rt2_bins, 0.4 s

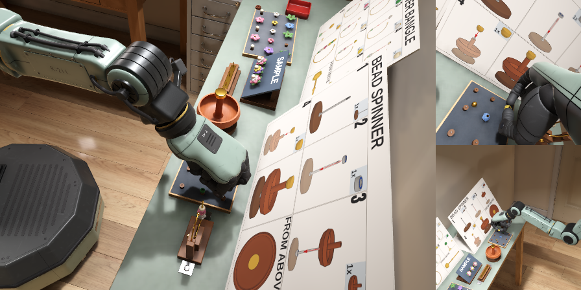R 692 -273 48, 0 0 -100, 92 -40 0, 0, tips 22 42 129, 24 69 131, 8 54 76, -14 51 68. Camera 641 -599 598, 9 60 -80, 100 -4 8

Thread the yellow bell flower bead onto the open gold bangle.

0 115 91 167 127 128 165 255 128 128 128 128 128 128 128 128 128 128 128 128
